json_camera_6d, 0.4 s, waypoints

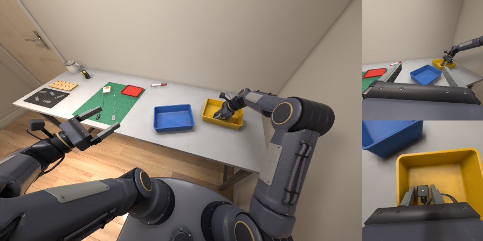R 222 -25 778, -47 41 78, 34 -74 58, 41. L -273 -12 444, 63 -57 54, 78 51 -37, 110. Camera 624, 0 -62 -78
{"right": {"position": [0.222, -0.025, 0.778], "rotation": [-0.817, -0.538, -0.209, 0.337, -0.739, 0.584], "gripper": 0.041}, "left": {"position": [-0.273, -0.012, 0.444], "rotation": [0.063, -0.650, -0.757, 0.777, 0.508, -0.371], "gripper": 0.110}}

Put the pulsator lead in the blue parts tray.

{"right": {"position": [0.221, -0.023, 0.780], "rotation": [-0.817, -0.538, -0.208, 0.338, -0.739, 0.583], "gripper": 0.001}, "left": {"position": [-0.274, -0.012, 0.444], "rotation": [0.063, -0.649, -0.758, 0.777, 0.508, -0.371], "gripper": 0.110}}
